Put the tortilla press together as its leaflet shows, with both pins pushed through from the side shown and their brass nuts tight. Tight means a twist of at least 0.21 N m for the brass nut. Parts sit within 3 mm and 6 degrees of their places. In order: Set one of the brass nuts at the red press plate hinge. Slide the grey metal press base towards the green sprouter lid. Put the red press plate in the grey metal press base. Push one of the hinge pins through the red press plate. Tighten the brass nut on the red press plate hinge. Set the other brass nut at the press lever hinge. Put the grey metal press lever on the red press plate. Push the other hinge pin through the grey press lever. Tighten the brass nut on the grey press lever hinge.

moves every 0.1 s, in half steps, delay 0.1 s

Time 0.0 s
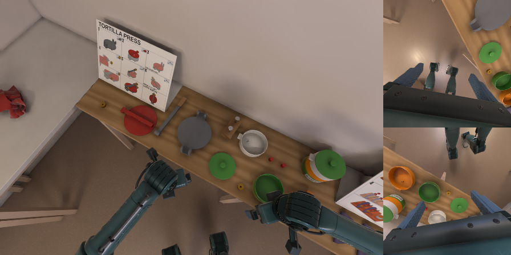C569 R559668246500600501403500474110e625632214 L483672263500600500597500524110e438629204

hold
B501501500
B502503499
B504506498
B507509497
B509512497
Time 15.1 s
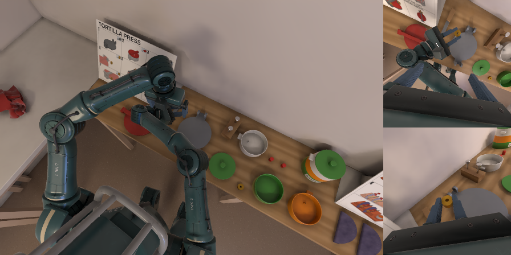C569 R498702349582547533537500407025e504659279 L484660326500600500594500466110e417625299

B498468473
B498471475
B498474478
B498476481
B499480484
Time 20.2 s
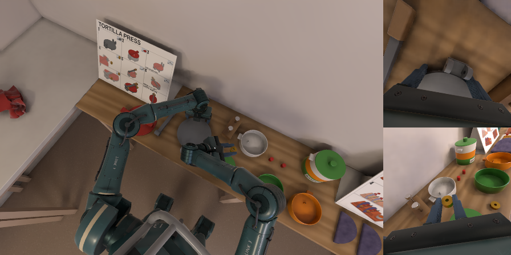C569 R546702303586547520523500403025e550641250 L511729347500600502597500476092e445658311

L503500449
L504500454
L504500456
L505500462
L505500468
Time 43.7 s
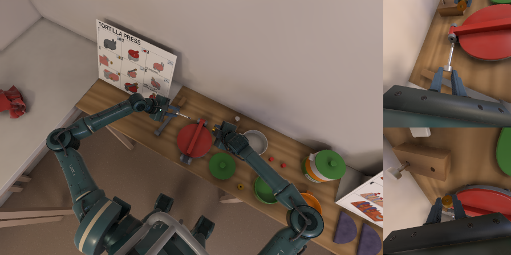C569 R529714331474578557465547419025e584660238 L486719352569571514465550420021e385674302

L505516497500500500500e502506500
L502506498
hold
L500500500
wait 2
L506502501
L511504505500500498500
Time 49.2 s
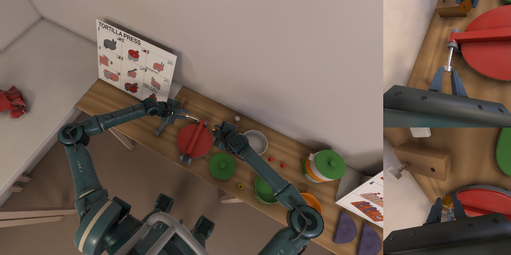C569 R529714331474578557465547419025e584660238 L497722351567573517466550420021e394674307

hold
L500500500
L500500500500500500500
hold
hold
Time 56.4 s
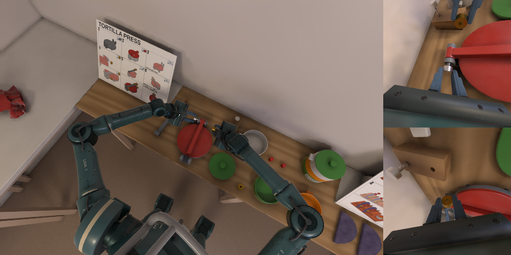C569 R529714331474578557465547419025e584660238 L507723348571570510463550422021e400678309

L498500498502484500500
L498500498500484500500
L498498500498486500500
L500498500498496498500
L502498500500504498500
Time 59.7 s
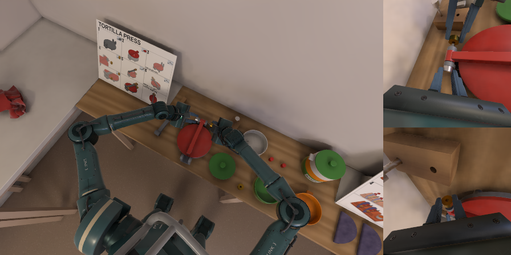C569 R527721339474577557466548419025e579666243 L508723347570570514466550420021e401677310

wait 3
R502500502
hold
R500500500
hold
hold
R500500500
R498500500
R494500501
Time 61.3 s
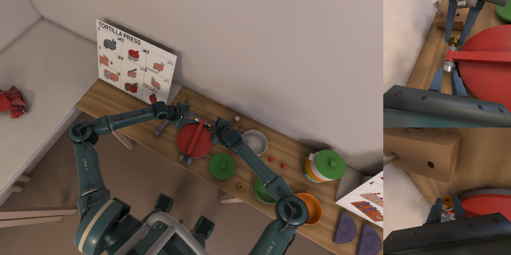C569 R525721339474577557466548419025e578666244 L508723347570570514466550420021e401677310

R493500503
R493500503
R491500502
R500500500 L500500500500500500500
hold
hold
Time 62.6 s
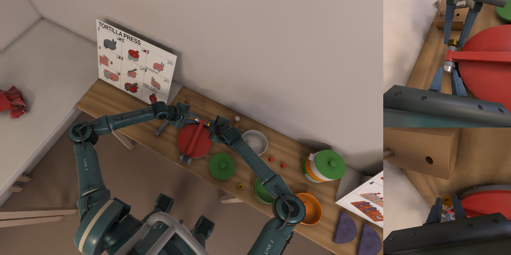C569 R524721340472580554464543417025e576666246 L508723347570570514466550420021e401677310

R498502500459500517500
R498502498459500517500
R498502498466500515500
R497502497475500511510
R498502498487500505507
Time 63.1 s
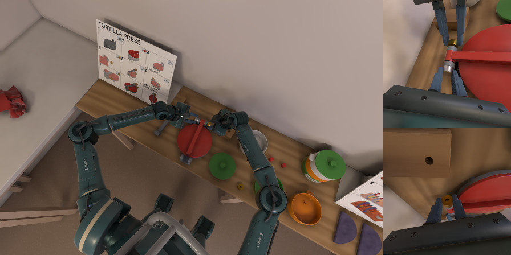C569 R524721340459588525461508408026e565671253 L508723347570570514466550420021e401677310

R500500500
hold
hold
hold
R504494499
R509486496
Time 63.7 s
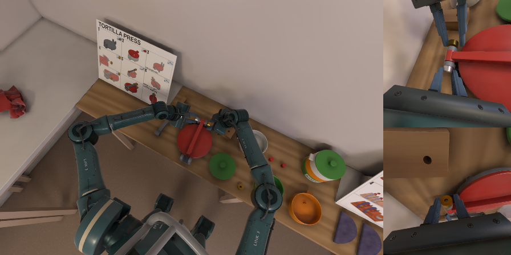C569 R523721339458588521461504408032e562672254 L508723347570570514466550420021e401677310

R512474494501496496500
R514466493498490491500
R512464491494480482500
R510466492492468473500
R507474495492458463500
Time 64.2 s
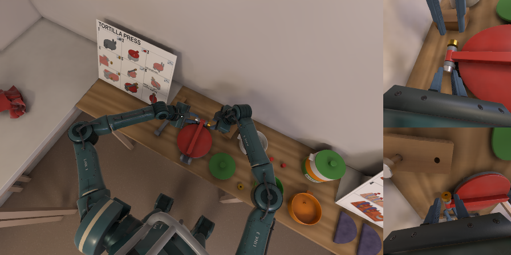C569 R527714337465592515472505404032e560668255 L508723347570570514466550420021e401677310

R507478497494450455500
R504482499497448452500
R504482501501448451500
R505486503505448452500
R507486506509448453500
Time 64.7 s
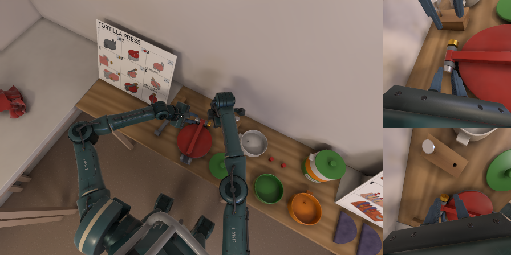C569 R528708337501600505518504402032e535663260 L508723347570570514466550420021e401677310

R506490508515446454500
R504490511520446457500
R501490513523448460500
R499490514527448461500
R497492514531448464500
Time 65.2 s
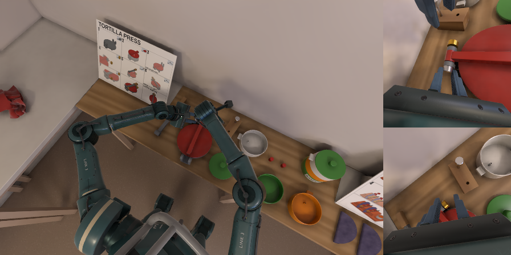C569 R529706340533590530563502423032e543653257 L508723347570570514466550420021e401677310

R495494513534450469500
R489502514532454475500
R485512511527460480500
R482524506520470486500
R483528502514482493500
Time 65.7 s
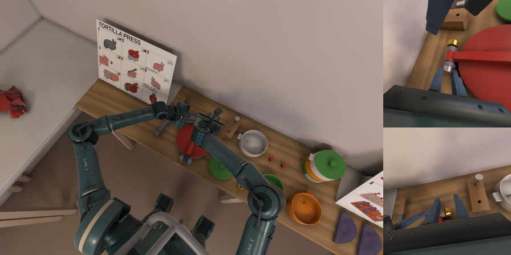C569 R527706343533567566589500455032e552645252 L508723347570570514466550420021e401677310

R488526499507492497500
R494516499
R498508498
hold
hold
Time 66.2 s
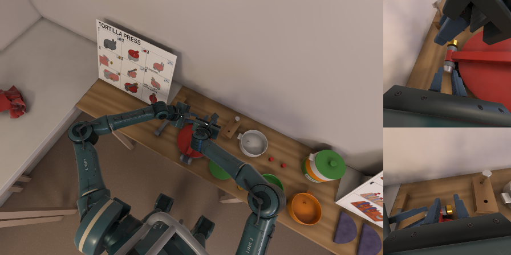C569 R525711343531563571592500460032e553646252 L508723347570570514466550420021e401677310

hold
R500504502500500500474
R500508502
R502510502
R501510504
R501512504
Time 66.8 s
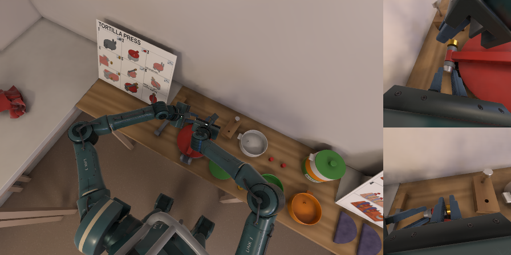C569 R525712343531563571592500460009e553647252 L508723347570570514466550420021e401677310

R501514504
R503514505
R501514504
R498514498e493500503
R497516493
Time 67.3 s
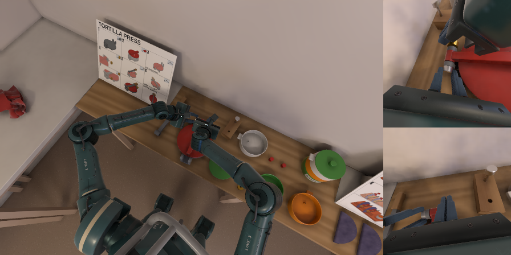C569 R525716344531563571592500460002e552650254 L508723347570570514466550420021e401677310

R503518505
R508524518
R511532525e502538511
R510534527e506548512
R512534527e501548513
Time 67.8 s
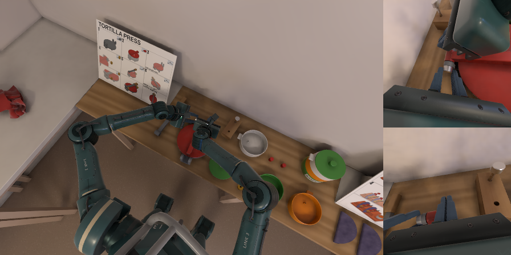C569 R527721348531563572592500460002e551654255 L508723347570570514466550420021e401677310

R511532523
R505524513
R502516502
hold
hold
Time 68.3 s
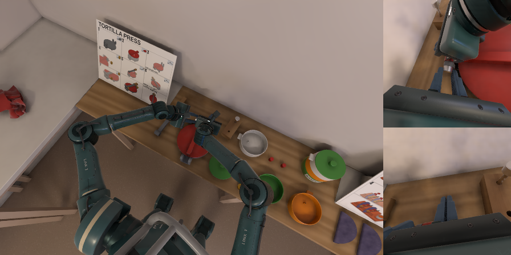C569 R529725353531563571592500460002e551661257 L508723346570570514466550420021e401677310

R502500500
R502492502
R496476491
R488462473500500498500
R483462459
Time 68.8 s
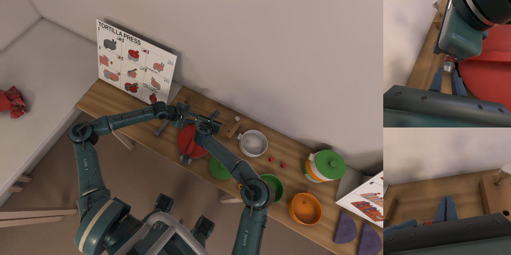C569 R528722351531563571592500460002e552659257 L508723347570570514466550420021e400677310

R481470457
R487490468
R492508482
R501522504
R506530518
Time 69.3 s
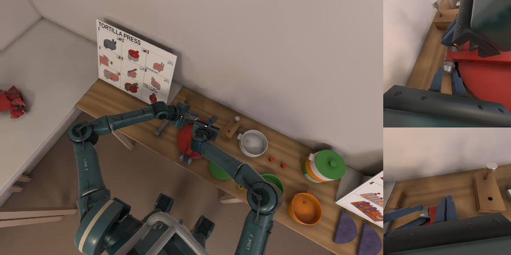C569 R525717344531562572592500460002e554653254 L508723346570570514466550420021e401677310

R509538525
R511540525
R511538523
R509538523e486524509
R508524518
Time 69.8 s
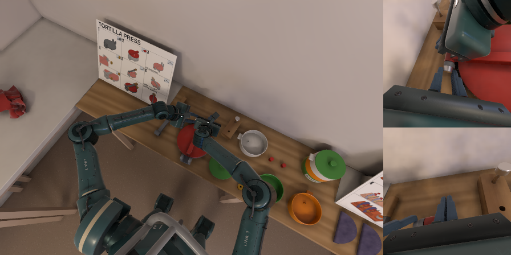C569 R528723351531562572592500460003e552659256 L508723346570570514466550420021e401677310

R506502512
R497480493
R489464475
R483462459
R481472459
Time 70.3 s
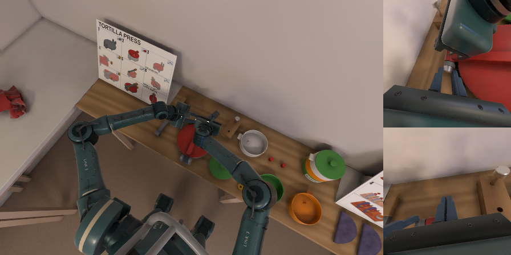C569 R527720349531563571592499460002e552657256 L508723347570570514466550420021e400677310

R485490468
R494510482
R502520502
R506532518
R509538525
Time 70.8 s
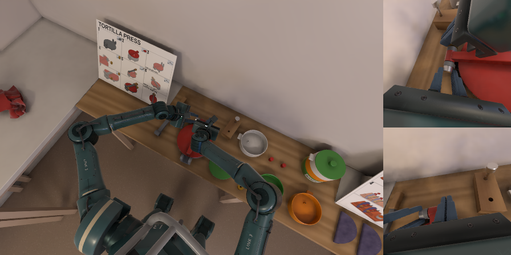C569 R525718345532562572592500460002e554653254 L508723347570570514466550420021e401677310

R509540525
R509538525
R509538523
R508522520
R506502512
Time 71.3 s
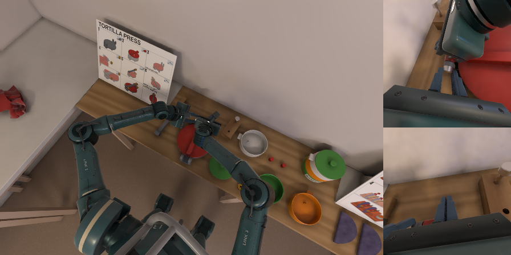C569 R528724352531563571592500460002e552660257 L508723346570570514466550420021e401677310

R497480493e501478494
R489464475
R483464459
R481470457
R485490468
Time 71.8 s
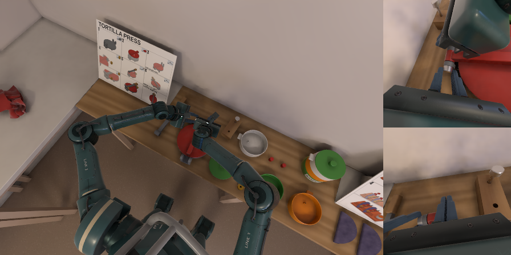C569 R526718347531563571592499461002e553655255 L508723347570570514466550420021e401677310

R491510484
R501522504
R507530516
R509536523
R511540525
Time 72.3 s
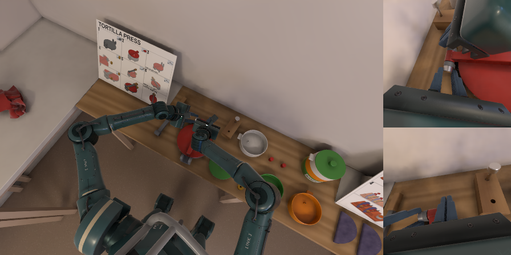C569 R526719346531562572592500460002e553654255 L508723346570570514466550420021e401677310

R511540525
R509538525
R508524518
R504502511
R497482493e501482496
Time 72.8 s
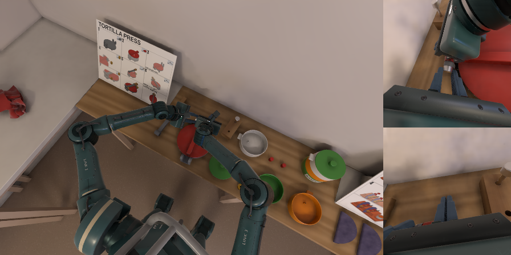C569 R529724353531563571592500460002e551661257 L508723347570570514466550420021e401677310

R489464475e507460489
R485462460
R481470457
R485490468
R491510484
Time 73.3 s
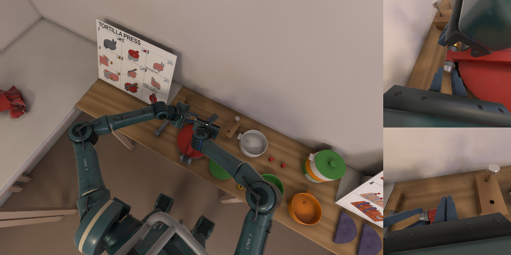C569 R525717345531563571592500460002e553653254 L508723347570570514466550420021e401677310

R501522504
R507530516
R509536523
R511540525
R509540525
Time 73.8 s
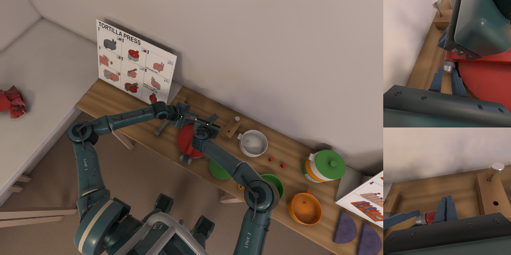C569 R527720348532562572592500460002e553655255 L508723346570570514466550420021e401677310

R509540523
R508522518
R504502511
R497480493
R489464475e507462489
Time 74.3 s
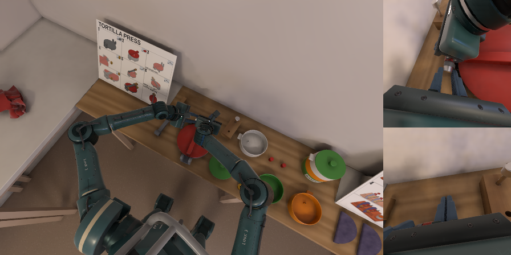C569 R529724353531563571592500460002e551661257 L508723347570570514466550420021e401677310

R482462461e509456486
R481472459e509462486
R485490468
R494510482
R502522502
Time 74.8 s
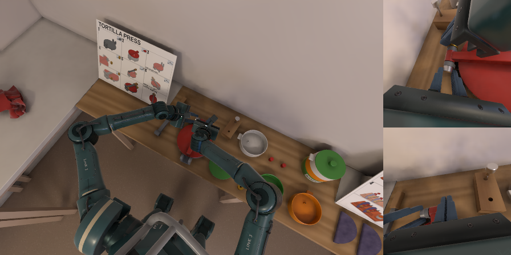C569 R525717344531563571592500460002e553652254 L508723347570570514466550420021e401677310

R507532516
R511538525
R511538525
R511540525
R509540523
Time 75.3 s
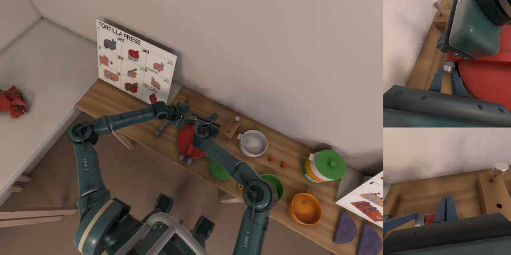C569 R527721349531562572592500460002e552657256 L508723346570570514466550420021e401677310

R505532513
hold
hold
R502506502
R503494505
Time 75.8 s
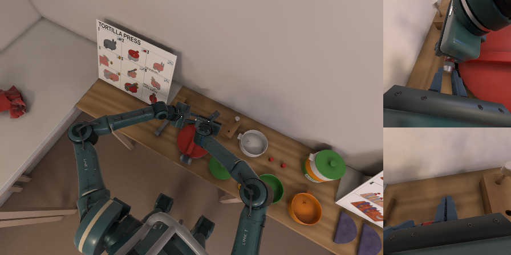C569 R528724352531563571592500460002e551661257 L508723346570570514466550420021e401677310

R497478493
R489464475
R482462461e509456486
R481470457e507458485
R487490466
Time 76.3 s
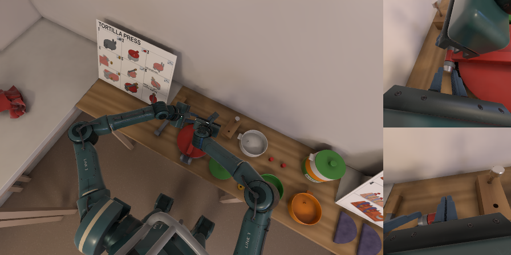C569 R526718347531563571592499460002e553655255 L508723347570570514466550420021e401677310

R494510482
R501522504
R506530518
R509538525
R509540525
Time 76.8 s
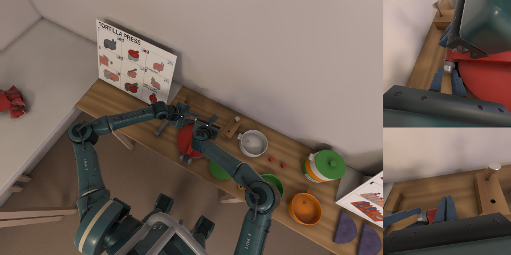C569 R526720346531562572592500460002e553654255 L508723346570570514466550420021e401677310

R509540525
R509538525
R508522520
R504502511
R497478493
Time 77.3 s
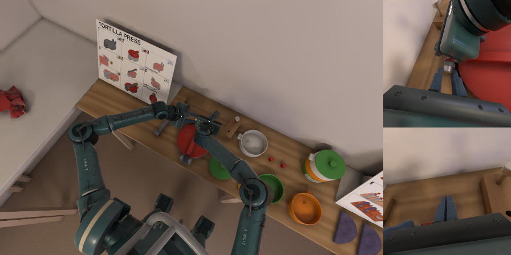C569 R529725353531563571592500460002e551661257 L508723347570570514466550420021e400677310

R489462475
R483462459e512454484
R481472457e507458485
R487492468
R493510484
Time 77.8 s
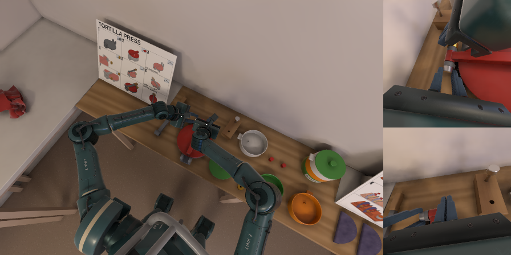C569 R525717345531563571592499461002e553652254 L508723347570570514466550420021e401677310

R502522502
R507530516
R509538525
R508540527
R509540525
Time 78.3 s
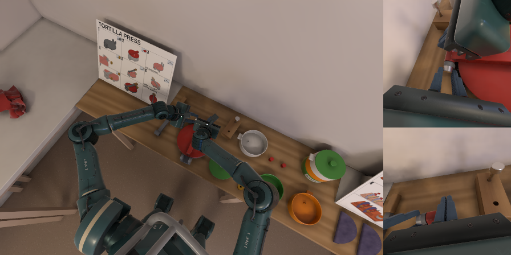C569 R527721348532562572592500460002e553655255 L508723346570570514466550420021e401677310

R509540523
R505534513
hold
R498520498
hold
R498518498
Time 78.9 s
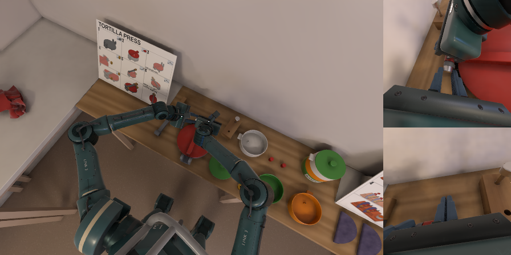C569 R528724352531563571592500460002e551660257 L508723346570570514466550420021e401677310

R498512498498500500500
R499504496498502502529
R500488492492508508500
R497472487484514517500
R500462482478524526500
R501466476474532535500
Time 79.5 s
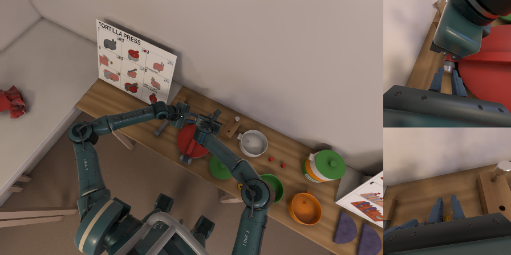C569 R528721350531570565589503454025e552659256 L508723346570570514466550420021e400677310

R498472473473538545500
R496478472477540548500
R496484474483540549500
R495488478488540551500
R495492478494542552500
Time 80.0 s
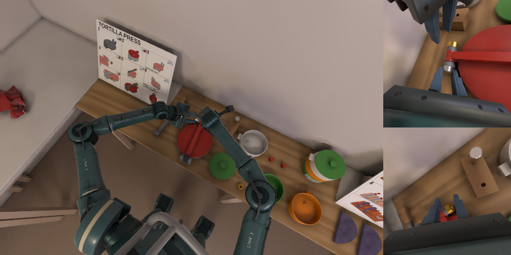C569 R528714343515591539564521426031e554658255 L508723346570570514466550420021e401677310

R496494481499544551500
R494498482503544550500
R495500485507546551500e560506471
R495504487511546550500e563510465
R497508487514546546500
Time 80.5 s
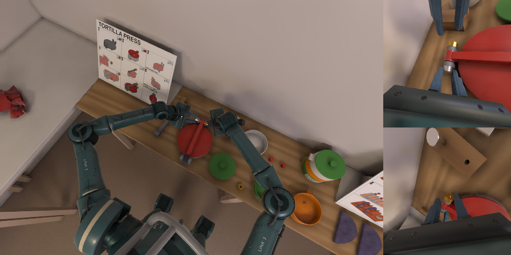C569 R526712338486591539515541410031e568661250 L508723346570570514466550420021e400677310

R495516493513542540500
R496520499513536534500
R492524506509526523500
R493526511506516512500
R493522511503506505500
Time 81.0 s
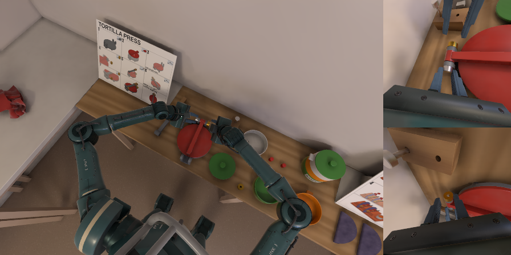C569 R525716337474579556469548418031e579665243 L508723346570570514466550420021e400677310

R498514510
hold
R498502502
hold
hold
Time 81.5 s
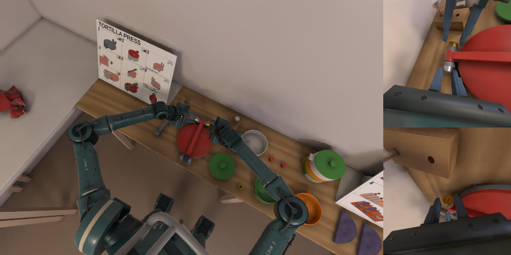C569 R524720339474577558466549420031e578667244 L508723346570570514466550420021e400677310

R500504502
R499508506
R498510508
R496510507
R497508505
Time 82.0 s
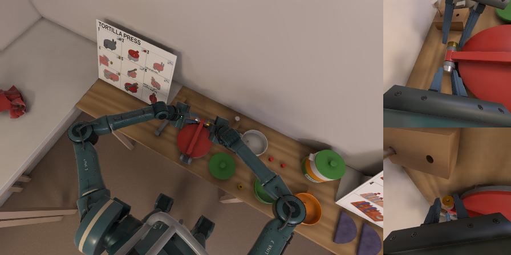C569 R524721340474577558466549420031e577668245 L508723346570570514466550420021e401677310

hold
hold
R500500500500500500469
hold
hold
hold
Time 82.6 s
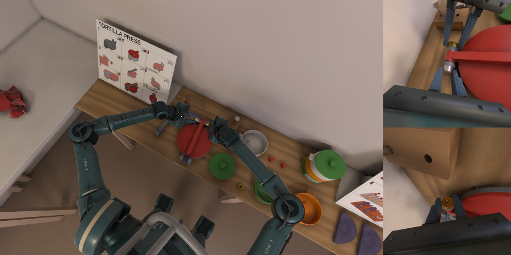C569 R523722341474577558466549420027e576668246 L508723347570570514466550420021e401677310

hold
R500500502498500502500
R500500502496500501500
R500500500493502503500
hold
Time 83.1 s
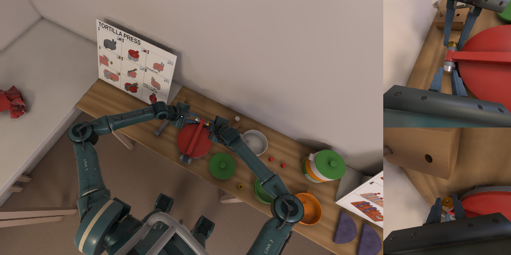C569 R523722341473578556465547419025e576669246 L508723347570570514466550420021e401677310

R500500500495500503500
R500500500493500503500
R500502500484500507500
R500502500477502509500
R500502500475502511500
